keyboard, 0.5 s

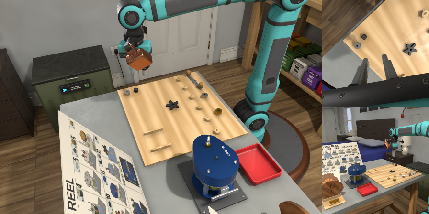R -108 523 795, 1 100 -1, 99 -1 -10, 32. Camera 1510, -3 66 75, 100 4 0

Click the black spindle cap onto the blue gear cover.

> a15 f53 w24 e3 j1
